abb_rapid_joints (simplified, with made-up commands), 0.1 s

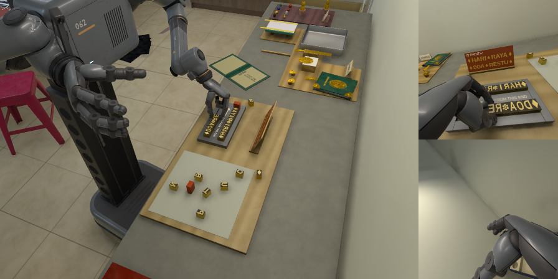R joints -38 95 63 140 -143 59 -21, 514 -279 522, 89 43 -12, 44 -90 4, 96, tips 17 -13 122, 29 106 123, 6 107 125, -18 107 121. L joints -18 61 -41 133 -8 -53 105, 385 192 42, 10 -40 -91, -89 -44 10, 9, tips 16 -27 124, 25 -62 126, 6 -44 68, -13 -41 60. Torso joints 713. Camera 864 -557 849, -39 56 -73, 85 53 -5
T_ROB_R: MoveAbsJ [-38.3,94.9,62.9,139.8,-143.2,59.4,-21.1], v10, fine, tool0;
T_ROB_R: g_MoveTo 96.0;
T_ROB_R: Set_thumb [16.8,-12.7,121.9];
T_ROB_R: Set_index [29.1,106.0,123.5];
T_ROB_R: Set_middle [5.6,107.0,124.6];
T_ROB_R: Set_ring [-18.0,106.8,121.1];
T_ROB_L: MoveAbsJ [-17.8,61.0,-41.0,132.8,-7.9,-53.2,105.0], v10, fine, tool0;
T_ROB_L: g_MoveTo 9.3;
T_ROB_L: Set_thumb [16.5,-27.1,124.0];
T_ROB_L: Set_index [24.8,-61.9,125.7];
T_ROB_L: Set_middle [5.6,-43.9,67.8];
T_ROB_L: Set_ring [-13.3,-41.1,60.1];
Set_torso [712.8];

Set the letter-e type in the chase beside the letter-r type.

T_ROB_R: MoveAbsJ [-38.3,95.1,62.8,139.7,-143.2,59.4,-21.0], v10, fine, tool0;
T_ROB_L: MoveAbsJ [-17.8,60.9,-41.1,132.4,-8.0,-52.8,104.9], v20, fine, tool0;
T_ROB_L: g_MoveTo 6.6;
T_ROB_L: Set_thumb [16.0,-28.0,124.0];
T_ROB_L: Set_index [24.8,-61.3,125.7];
T_ROB_L: Set_middle [5.6,-43.9,68.4];
T_ROB_L: Set_ring [-13.3,-41.1,61.1];
